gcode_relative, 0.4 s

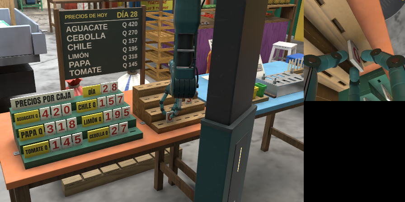R 241 -187 75, 10 24 -96, -12 97 23, 28, tips 0 -22 152, 19 11 152, -19 11 152. Base. Camera -473 965 709, 53 -75 -39, -81 -59 2

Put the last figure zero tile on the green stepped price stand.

G91 G1 X0.9 Y-0.4 Z-3.7 A0.0 B0.0 C0.0 S22.4
M100 (thumb) 0.0 3.9 0.0
M100 (index) -3.0 -1.3 0.0
M100 (middle) 3.4 -1.0 0.0
